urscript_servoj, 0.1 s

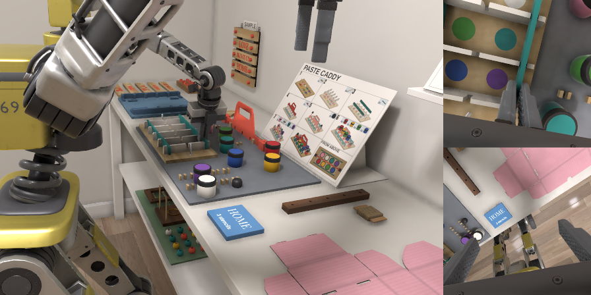R joints 147 34 -121 83 -46 102 -128, 420 -200 408, 0 0 -100, -19 -98 0, 110. L joints 104 67 -123 117 -102 83 153, 362 351 52, -5 27 -96, 98 20 1, 5. Torso joints 381. Base. Camera 131 -798 487, 23 90 -37, 97 -23 6
servoj([2.5627, 0.5860, -2.1098, 1.4472, -0.8033, 1.7729, -2.2359]) # right
rq_move(0) # right
servoj([1.8149, 1.1608, -2.1550, 2.0450, -1.7881, 1.4449, 2.6735]) # left
rq_move(243) # left
set_torso([0.381])
set_base([0.000, 0.000, 0.0000])

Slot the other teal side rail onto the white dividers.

servoj([2.5683, 0.5811, -2.1160, 1.4402, -0.7974, 1.7750, -2.2413]) # right
servoj([1.7786, 1.1684, -2.1244, 2.0400, -1.7973, 1.4411, 2.6692]) # left
rq_move(255) # left
set_torso([0.379])
set_base([0.000, 0.000, 0.0001])
